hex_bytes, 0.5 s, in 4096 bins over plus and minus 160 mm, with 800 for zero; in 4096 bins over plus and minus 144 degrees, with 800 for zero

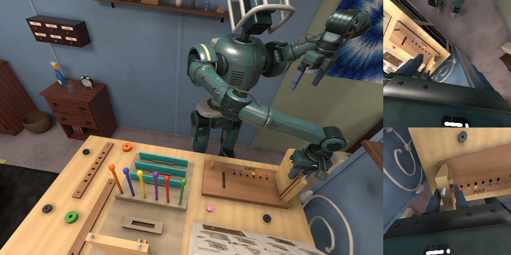R 452 558 354, 0 100 -1, -99 0 11, 32. L 463 303 601, 0 100 0, 93 0 37, 110. Base. Camera 719, 6 69 72, 100 -9 0

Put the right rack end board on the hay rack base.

8007FF6FF800800800B4B800800800800800800000800800800
